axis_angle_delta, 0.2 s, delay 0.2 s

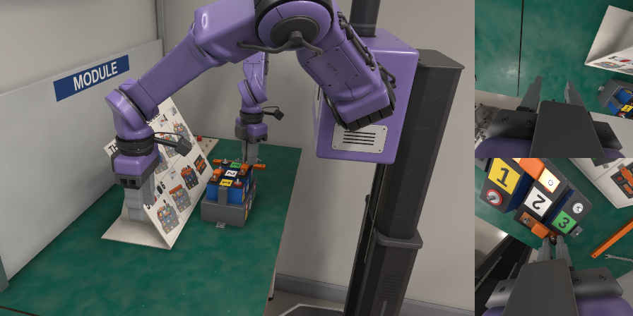R 300 -75 934, 0 0 -100, 68 -73 0, 13. L 467 337 1013, 0 0 -100, -3 -100 0, 46. Base. Camera 195 943 1435, 12 -89 -44, -99 -15 3

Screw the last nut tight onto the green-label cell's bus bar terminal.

right position: 1.0 -0.4 0.0; rotation: -0.01 0.00 1.00 58.9
left position: 0.0 0.0 0.0; rotation: 0.88 0.45 0.15 0.1
base: 0.0 0.0 0.0
